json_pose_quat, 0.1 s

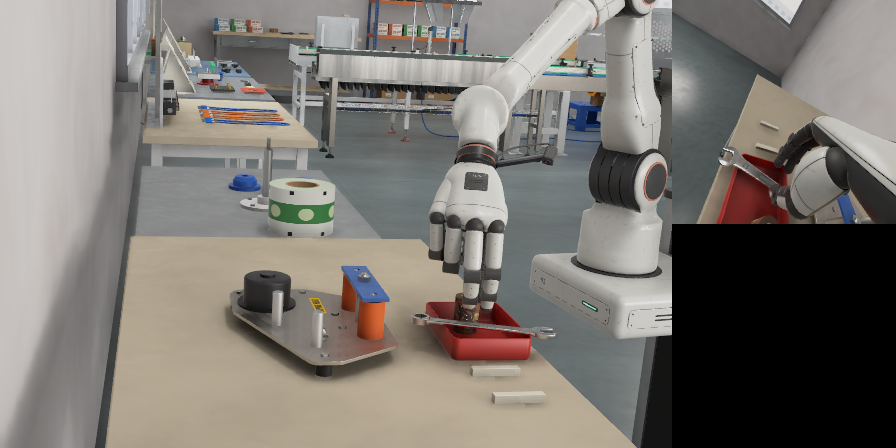R 521 292 936, 3 5 -100, 48 87 6, 28, tips 22 42 176, 34 91 178, 9 91 178, -14 57 94, -31 55 85. Base. Camera 1187 1467 1347, -34 -91 -23, -94 33 6
{"arm": {"position": [0.521, 0.292, 0.936], "rotation": [0.006, 0.250, 0.968, 0.029], "gripper": 0.028, "thumb": [0.022, 0.042, 0.176], "index": [0.034, 0.091, 0.178], "middle": [0.009, 0.091, 0.178], "ring": [-0.014, 0.057, 0.094], "little": [-0.031, 0.055, 0.085]}, "base": [0.000, 0.000, 0.000]}

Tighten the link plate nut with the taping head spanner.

{"arm": {"position": [0.520, 0.293, 0.933], "little": [-0.030, 0.055, 0.085]}}
